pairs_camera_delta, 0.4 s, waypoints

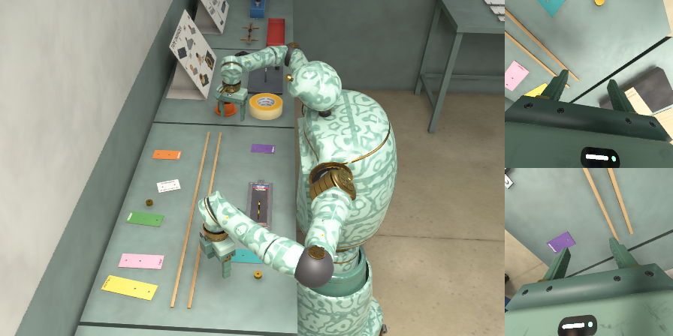R -78 -204 1963, 0 77 64, -93 -23 27, 73. L -94 265 1392, -1 77 63, 56 53 -64, 73. Base. Camera 1251, 1 -77 -64

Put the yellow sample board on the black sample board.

R: position x=+0 y=+0 z=+0 | L: position x=+1 y=-1 z=+0 rotation rx=+0.0 ry=-0.1 rz=+0.1 | base forward=+7 left=+10 turn_left=-2.1
